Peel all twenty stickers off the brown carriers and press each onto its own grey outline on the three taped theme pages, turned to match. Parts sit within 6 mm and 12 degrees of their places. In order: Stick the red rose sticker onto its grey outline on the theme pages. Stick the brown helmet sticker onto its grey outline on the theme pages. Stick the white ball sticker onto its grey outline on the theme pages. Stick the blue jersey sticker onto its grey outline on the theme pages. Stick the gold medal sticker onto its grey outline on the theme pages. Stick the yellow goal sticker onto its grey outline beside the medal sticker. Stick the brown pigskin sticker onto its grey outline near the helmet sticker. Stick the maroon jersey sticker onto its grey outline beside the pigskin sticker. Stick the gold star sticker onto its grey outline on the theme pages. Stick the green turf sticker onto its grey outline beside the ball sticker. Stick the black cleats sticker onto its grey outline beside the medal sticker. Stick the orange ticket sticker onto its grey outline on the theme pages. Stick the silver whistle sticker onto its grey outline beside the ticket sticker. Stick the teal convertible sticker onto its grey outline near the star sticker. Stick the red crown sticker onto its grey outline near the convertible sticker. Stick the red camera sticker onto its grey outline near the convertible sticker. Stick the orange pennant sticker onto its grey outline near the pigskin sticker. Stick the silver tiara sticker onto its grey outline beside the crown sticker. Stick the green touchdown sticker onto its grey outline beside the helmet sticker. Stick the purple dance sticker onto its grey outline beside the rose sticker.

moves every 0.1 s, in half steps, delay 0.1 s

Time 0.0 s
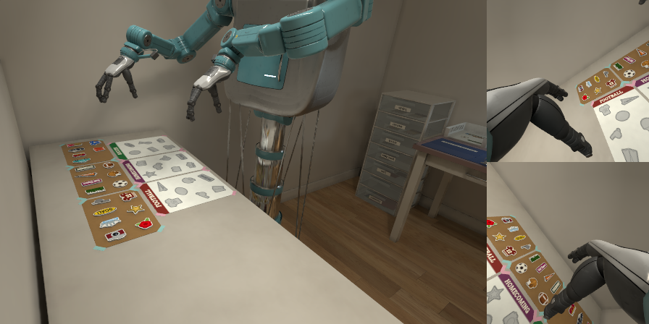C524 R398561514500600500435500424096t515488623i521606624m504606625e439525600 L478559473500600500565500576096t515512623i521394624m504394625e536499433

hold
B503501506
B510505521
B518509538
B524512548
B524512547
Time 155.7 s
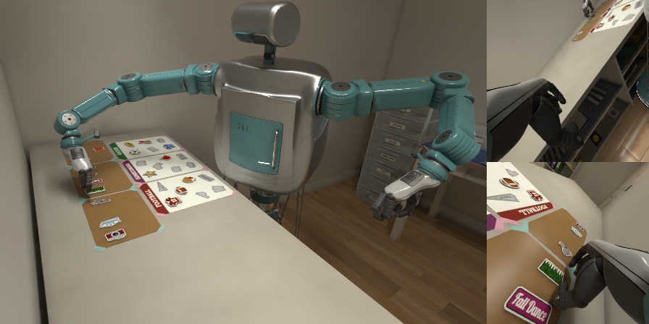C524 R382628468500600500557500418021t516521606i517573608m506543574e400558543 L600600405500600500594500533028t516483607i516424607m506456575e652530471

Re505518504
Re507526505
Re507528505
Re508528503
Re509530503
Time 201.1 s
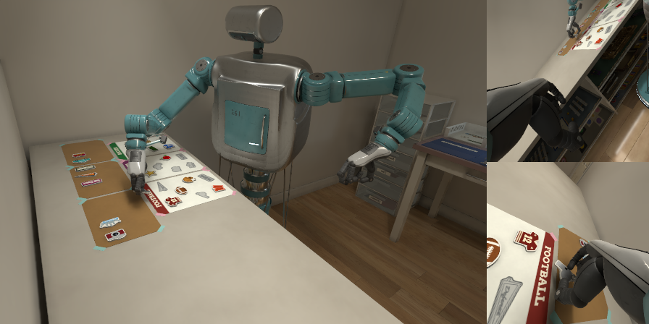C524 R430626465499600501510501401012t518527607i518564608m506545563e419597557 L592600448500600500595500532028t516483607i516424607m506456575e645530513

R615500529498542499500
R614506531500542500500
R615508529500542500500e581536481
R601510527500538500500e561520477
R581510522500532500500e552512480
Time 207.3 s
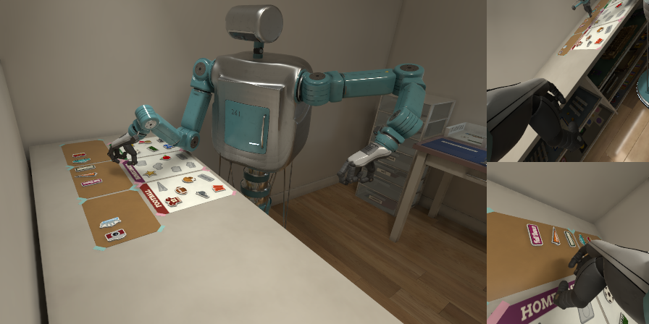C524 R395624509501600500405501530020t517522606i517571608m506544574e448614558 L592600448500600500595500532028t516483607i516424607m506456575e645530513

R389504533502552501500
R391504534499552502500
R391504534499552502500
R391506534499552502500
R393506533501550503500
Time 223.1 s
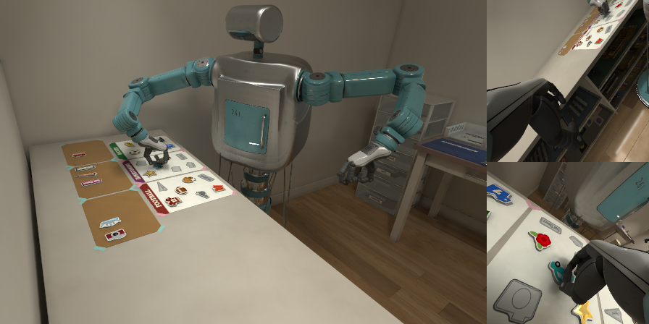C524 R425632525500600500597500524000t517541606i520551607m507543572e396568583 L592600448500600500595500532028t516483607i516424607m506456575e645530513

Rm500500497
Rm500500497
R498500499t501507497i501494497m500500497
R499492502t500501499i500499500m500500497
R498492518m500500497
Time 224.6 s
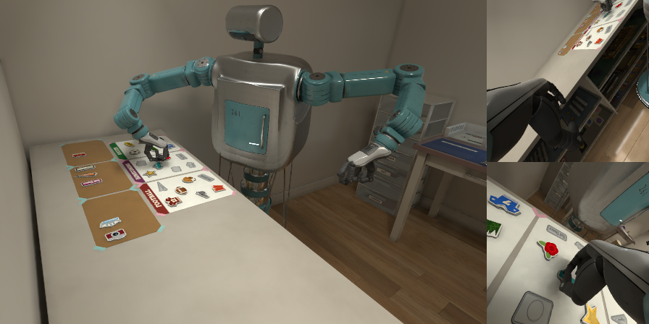C524 R424630531500600500597500524000t517540605i519551607m507544566e396565589 L592600448500600500595500532028t516483607i516424607m506456575e645530513

R500496500m500501498
hold
hold
R485496501500524500500t501506497i501495497m500500499
R465490503500550500500t500499500i500503499m500499501
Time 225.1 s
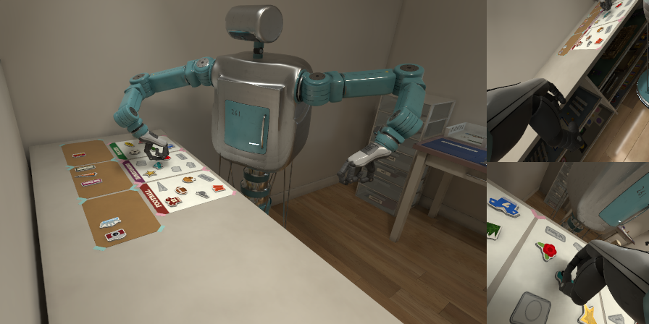C524 R424629531500600500598500522000t517540606i519550607m507545563e395565589 L592600448500600500595500532028t516483607i516424607m506456575e645530513

R449488508500574500500t500489501i498516501m500499505
R438488508500590500500t499479501i497523501m499499510
R432488508498598499500t499481501i497521501m499499509
R430490507498600499500m500500506
R432492508500602500500t500496499m500500503
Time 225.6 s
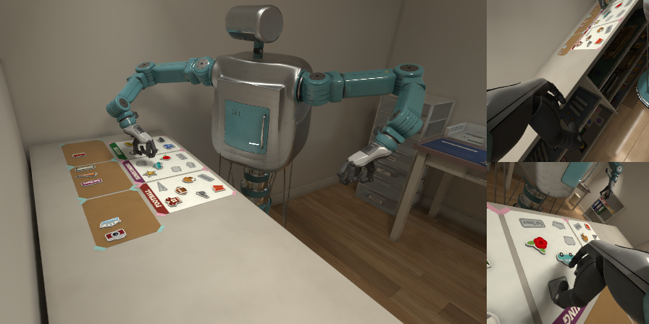C524 R409626532500600500585500447022t516521607i516573608m506543572e397554605 L592600448500600500595500532028t516483607i516424607m506456575e645530513

R432492506500600500500i500501500
R436494507499594502500i500499500
R440496507499590502500
R447496507497580501500
R454496505498568499500
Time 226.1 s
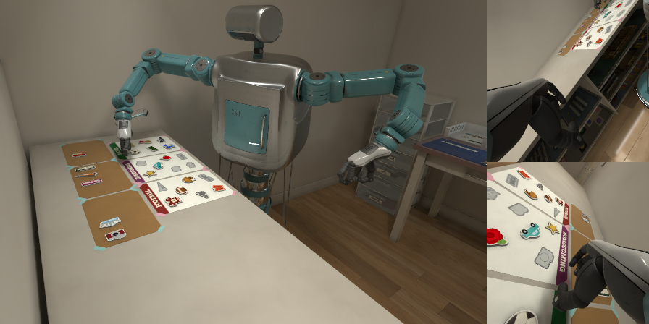C524 R391625534500600501513501401025t517519606i516575608m506543574e402541617 L592600448500600500595500532028t516483607i516424607m506456575e645530513

R458498504500562500500e504494506
R459500503500562500500e504504508
R456498504500564500500e501508503
R454498505500566500500e498510499
R450500504499572502500
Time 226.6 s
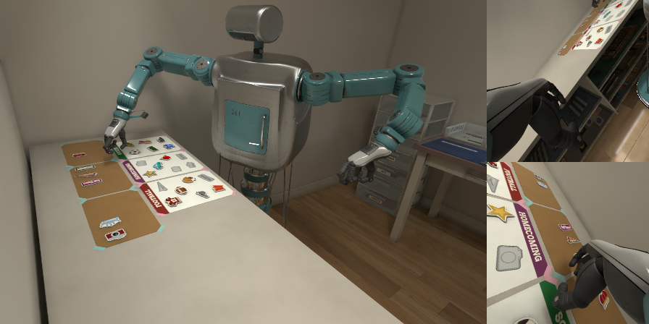C524 R380624536501600501455501410025t517519606i516575608m506543574e403539619 L592600448500600500595500532028t516483607i516424607m506456575e645530513

R441500505499586502500
R434502507499598502500
R432502506499602502500
R430504507500602500500
R430506507500602500500
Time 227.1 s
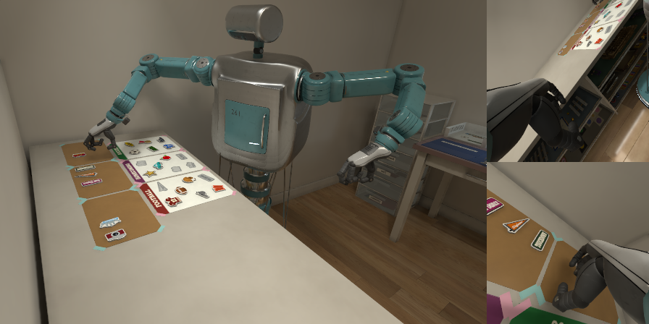C524 R363624537500600500404500473025t517519606i516575608m506543574e400547613 L592600448500600500595500532028t516483607i516424607m506456575e645530513

R432508508502602501500
R434508507502602501500
R439510506502596501500e488544407
R449512506501582498500e492530413
R460510505500564500500e496520427
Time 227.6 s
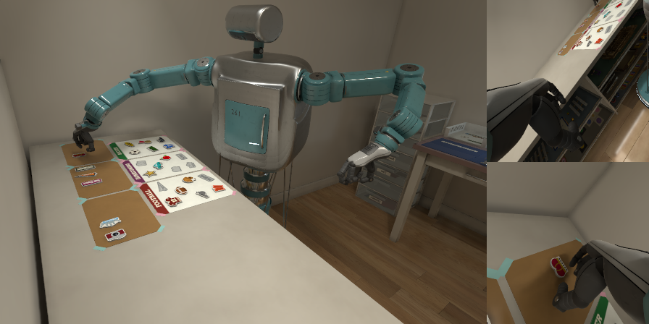C524 R345626539500600500420500560025t517519606i516575608m506543574e395560592 L592600448500600500595500532028t516483607i516424607m506456575e645530513

R473508503502542501500
R485504501502524501500
hold
R500502500
hold
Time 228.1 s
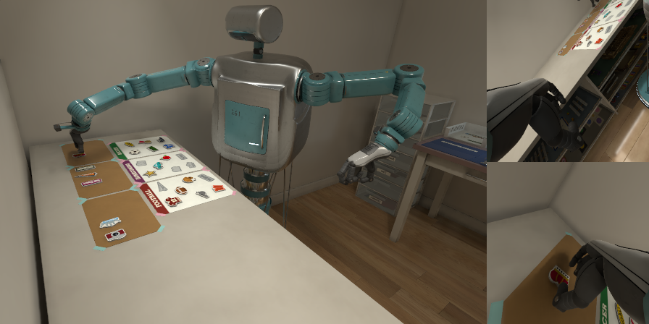C524 R340628540500600500440500580025t517519606i516575608m506543574e394564579 L592600448500600500595500532028t516483607i516424607m506456575e645530513

hold
hold
hold
Re504516499
Re510530501
Re511534500
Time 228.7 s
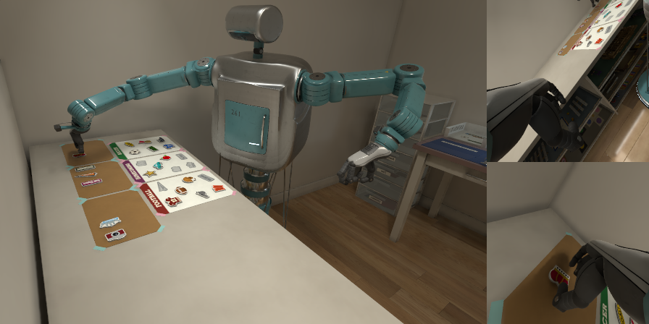C524 R340628540500600500439500580025t517519606i516575608m506543574e395565579 L592600448500600500595500532028t516483607i516424607m506456575e645530513

R500500500e511534498
Re514534496
Re515534495
Re516534491
Re517536489
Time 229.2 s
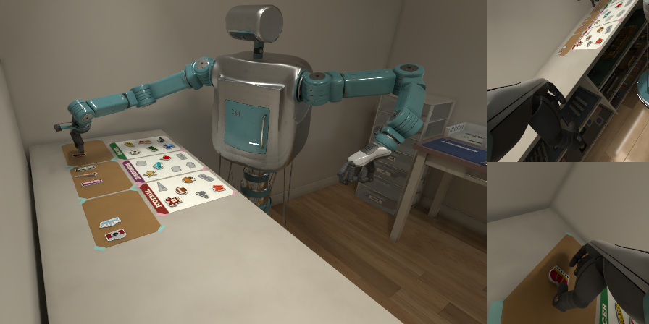C524 R340628540500600500439500580025t517519606i516575608m506543574e398574579 L592600448500600500595500532028t516483607i516424607m506456575e645530513

Re517536487
Re520536484
Re522534480
Re522532478
hold
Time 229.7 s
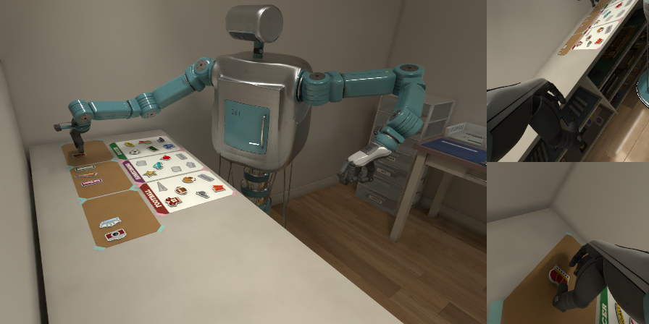C524 R340628540500600500439500580025t517519606i516575608m506543574e403583575 L592600448500600500595500532028t516483607i516424607m506456575e645530513

hold
hold
R498512499
R498522499
R499524497
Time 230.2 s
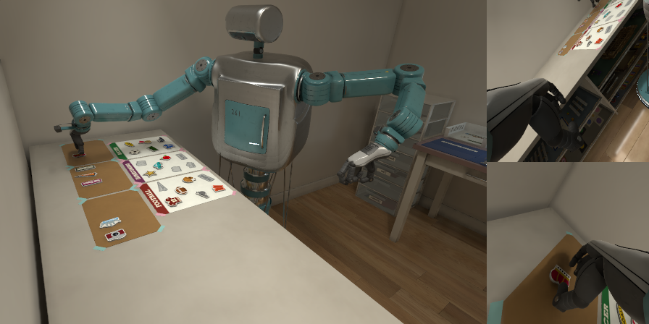C524 R340630540500600500439500580025t517519606i516575608m506543574e405586573 L592600448500600500595500532028t516483607i516424607m506456575e645530513

R500520500
R500516500
R500512500
R500508500
hold
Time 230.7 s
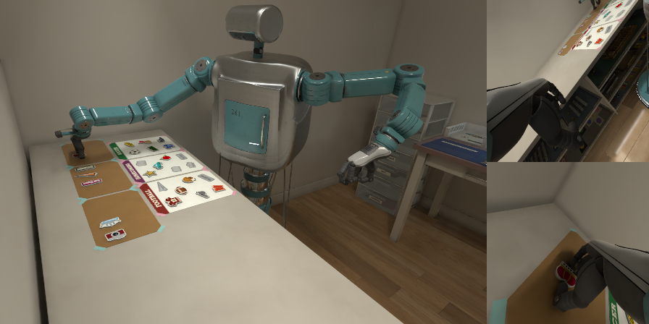C524 R340634540500600500439500580025t517519606i516574608m506543574e406587572 L592600448500600500595500532028t516483607i516424607m506456575e645530513

R500502500498500499500
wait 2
Rt500502500i500497500
Rt500504500i500495500
hold
Ri500495500
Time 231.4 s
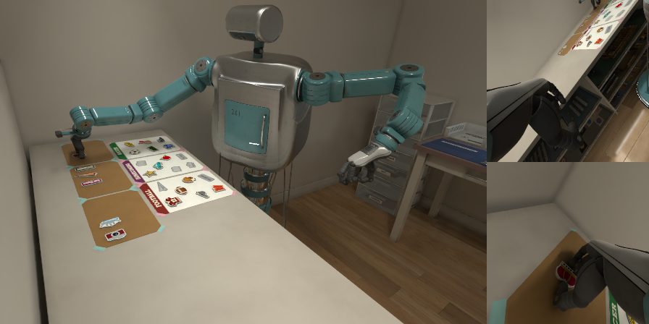C524 R340634540500600500440500580022t516521606i517572607m506543574e406587573 L592600448500600500595500532028t516483607i516424607m506456575e645530513

Ri500500501
Rt501503500i500501500
R501502498t500499500i500499500
Rt500503499i501495498m500500498
Rt500505498i501491497m500500497
Rt500507498m500500497
Rt501508498i502491497m500500497
R501500498m500500497
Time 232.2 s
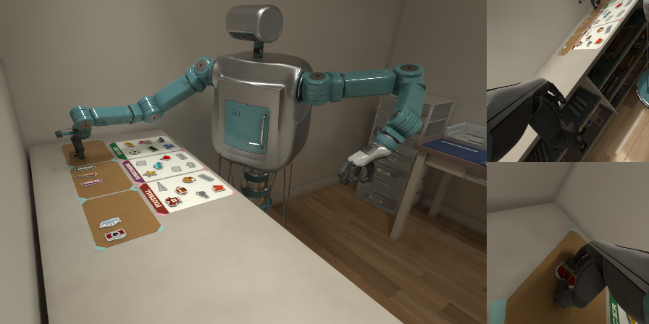C524 R340634540500600500440500580017t517524606i517569607m506543571e406587573 L592600448500600500595500532028t516483607i516424607m506456575e645530513

R501496498m500500497
R500494500m500500497
R500490500i501491497m500500497
R499486502
R502482501500498500500m500500497
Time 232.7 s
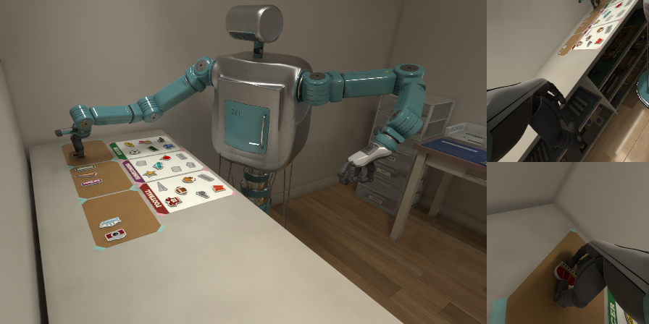C524 R340633540500600500439500580017t517524606i518569607m506544567e406587573 L592600448500600500595500532028t516483607i516424607m506456575e645530513

R516484497500480500500
R534488493500456500500
R556490492500430500500m500501498
R572488489500412500500
R579488487500404500500
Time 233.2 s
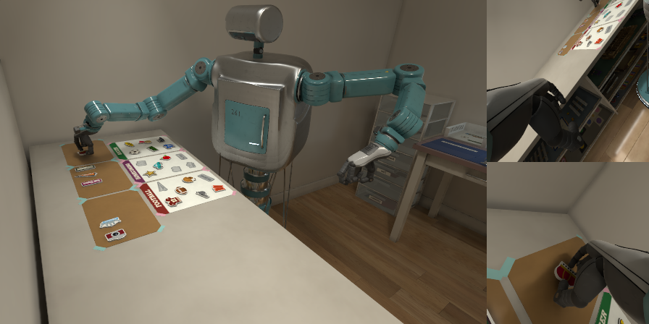C524 R349629538500600500414500550017t517524607i518569608m506544563e408589585 L592600448500600500595500532028t516483607i516424607m506456575e645530513

R579490487501404498500
R579492487501404498500
R579494485499402497500
R579494485499402497500
R577494487498402499500
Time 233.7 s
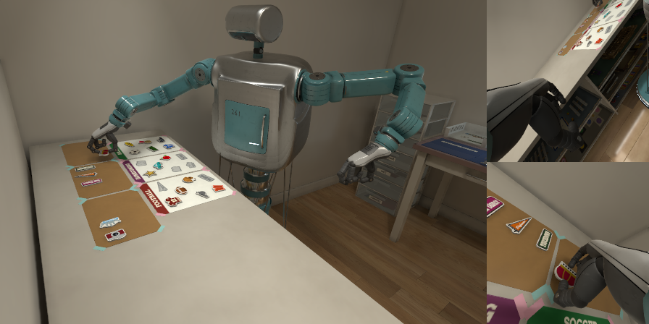C524 R370627535500600501407500463018t517524607i518569608m506545563e411580613 L592600448500600500595500532028t516483607i516424607m506456575e645530513

R577496487498404499500
R577496487499404497500
R577496487501404498500
R575498486498402499500
R575500484498402499500
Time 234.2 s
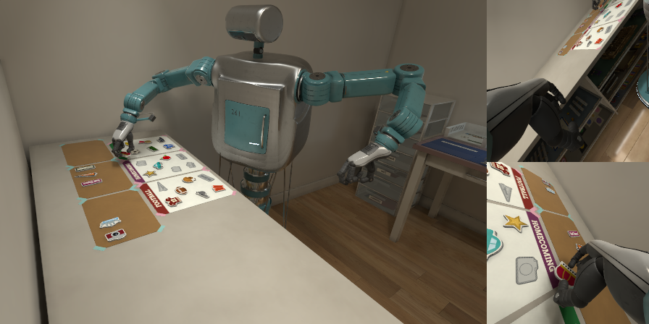C524 R392626531500600501472501404018t517524607i518569608m506545563e410565624 L592600448500600500595500532028t516483607i516424607m506456575e645530513

R575500484498404499500
R575500486499404497500
R572500487501404498500e444394400
R568500488500404500500e450404383 Le500502500
R573504485500404500500
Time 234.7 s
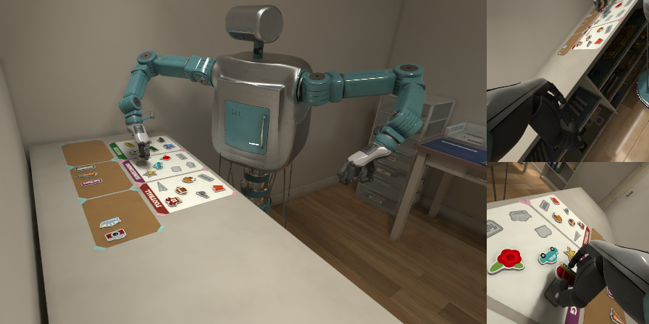C524 R413626528500600501558501418018t517524607i518569608m506545563e398544610 L592600448500600500595500532028t516483607i516424607m506456575e645530513

R578504483498404499500
R577506485499404497500
R577508485499404497500e496488372
R575508486500406500500
R565508489500418500500
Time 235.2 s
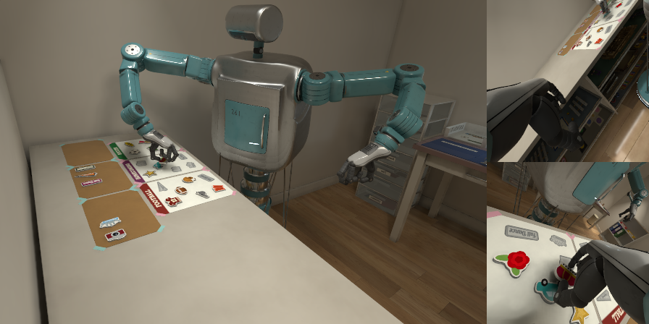C524 R434627524500600500600500495018t517524607i518569608m506545563e392534577 L592600448500600500595500532028t516483607i516424607m506456575e645530513

R552508491500436500500
R534506495500456500500
R520504496500472500500
hold
R503502499
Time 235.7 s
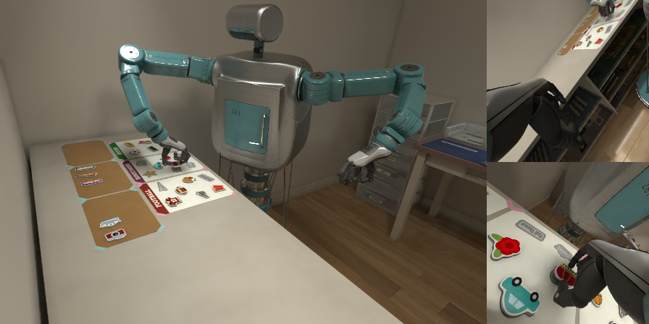C524 R445629522500600501592500540018t517524607i518569608m506545563e396535555 L592600448500600500595500532028t516483607i516424607m506456575e645530513

R500500500498500499500
hold
R498500499
hold
hold
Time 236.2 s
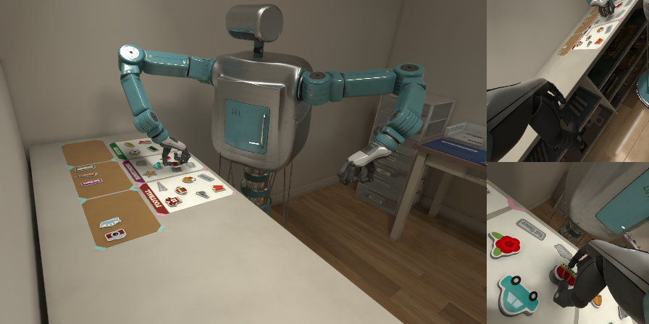C524 R444629522500600500591500541018t517524607i518569608m506545563e396535555 L592600448500600500595500532028t516483607i516424607m506456575e645530513

hold
R500508500502500501500
R500516500502498501500
R500520500
R501518498
R500514500
